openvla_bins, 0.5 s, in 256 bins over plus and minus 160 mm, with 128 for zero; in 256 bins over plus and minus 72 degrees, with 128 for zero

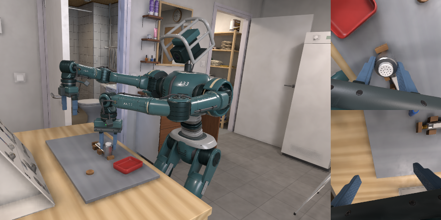R -470 0 1089, -7 97 23, 71 21 -67, 110. L -248 158 964, -7 97 24, -100 -6 -7, 43. Base. Camera 467, 7 -97 -24

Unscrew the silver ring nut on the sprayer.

128 128 128 128 128 128 255 128 128 128 136 25 103 77 128 128 128
